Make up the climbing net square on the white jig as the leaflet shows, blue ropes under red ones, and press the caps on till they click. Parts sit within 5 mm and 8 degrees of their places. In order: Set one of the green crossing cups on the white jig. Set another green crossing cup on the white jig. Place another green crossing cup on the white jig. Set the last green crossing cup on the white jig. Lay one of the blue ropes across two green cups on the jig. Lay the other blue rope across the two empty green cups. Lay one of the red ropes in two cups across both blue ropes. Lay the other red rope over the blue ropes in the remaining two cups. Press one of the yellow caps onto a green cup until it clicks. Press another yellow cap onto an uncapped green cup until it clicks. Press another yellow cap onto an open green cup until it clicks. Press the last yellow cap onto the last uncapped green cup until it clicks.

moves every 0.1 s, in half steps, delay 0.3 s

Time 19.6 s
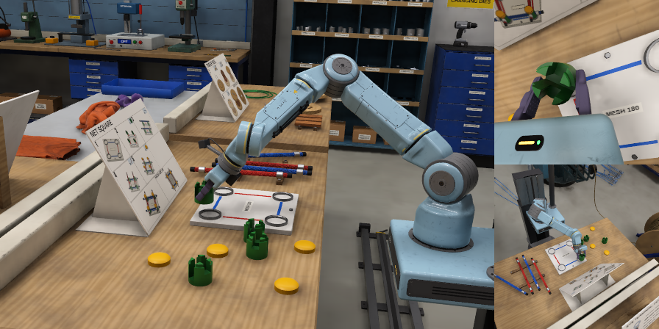C518 R474637606443580517528500596051e563560636

R515494568500462500500e552540579
R515496568500464500500e550548576
R517498567500464500500e548558572
R517502567500462500500
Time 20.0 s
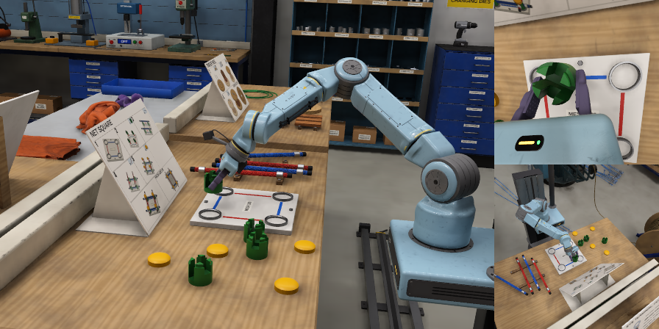C518 R478635620441580500500500600051e574564653

R516506566500464500500
R518510569500468500500
R515512559500478500500
R508510540500488500500
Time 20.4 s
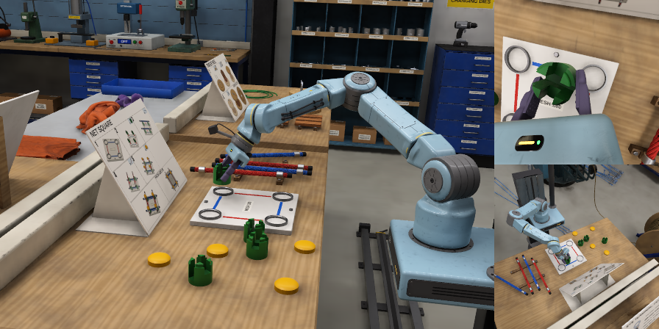C518 R482635635443581484473500596051e585576669

R502506519
R502504508
hold
hold
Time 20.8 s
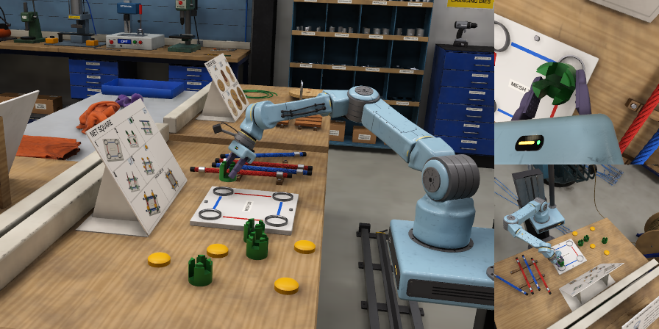C518 R484637645446580476460500592051e591588677

hold
hold
R495508498e494512501
R489516496
R488522497
